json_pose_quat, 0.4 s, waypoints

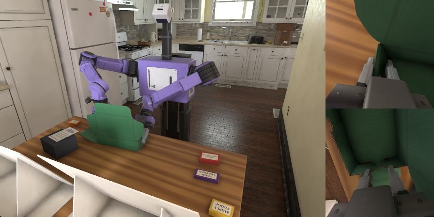R 512 -151 67, 4 1 -100, 99 13 4, 41. L 507 57 37, 74 9 -67, 13 -99 1, 31. Base. Camera 1225 523 582, -83 -39 -41, -42 91 -1
{"right": {"position": [0.512, -0.151, 0.067], "rotation": [0.011, 0.658, 0.752, 0.019], "gripper": 0.041}, "left": {"position": [0.507, 0.057, 0.037], "rotation": [0.023, -0.911, -0.060, -0.408], "gripper": 0.031}, "base": [0.000, 0.000, 0.000]}

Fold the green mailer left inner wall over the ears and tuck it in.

{"right": {"position": [0.513, -0.153, 0.055], "rotation": [0.008, 0.659, 0.752, 0.011]}, "left": {"position": [0.508, 0.067, 0.035], "rotation": [0.087, -0.908, -0.087, -0.401], "gripper": 0.022}, "base": [0.000, 0.000, -0.001]}
